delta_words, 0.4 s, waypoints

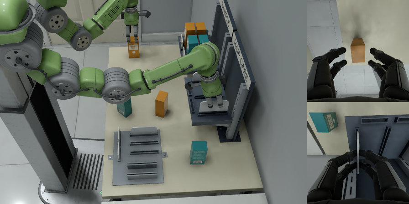R 227 941 761, 27 96 1, -6 1 100, 0, tips 18 -6 146, 18 7 146, -18 7 146, -18 -6 145. L -109 1022 1263, 0 100 0, 0 0 -100, 57, tips 18 37 147, 18 -37 146, -18 -37 146, -18 36 147. Base. Camera 1158, -1 78 63, 100 1 0

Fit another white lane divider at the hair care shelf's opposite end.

R right 1 down 10 near 1 tipaway 1 ccw 1 tipleft 1 open 1t500531478i500458467m500459467r500541467 L down 1 tipaway 0 close 1t500500500i500501501m500500500r500500500 B500500500
